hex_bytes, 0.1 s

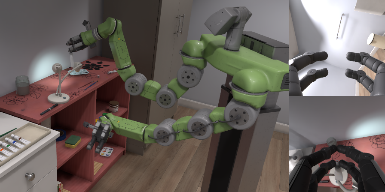R -336 459 1564, -84 52 15, 33 28 90, 0, tips 18 -6 146, 18 7 146, -18 11 147, -18 -9 147. L -132 690 1065, -11 -19 -97, -27 95 -16, 32, tips 18 24 130, 18 -24 130, -18 -24 130, -18 24 130. Camera 1534, 4 41 91, 100 -9 0

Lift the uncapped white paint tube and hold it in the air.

7447007948857F5826FF78008008008008008008008008008008008007E77AF80D97787984BBF6800800800800800800800800800800800800
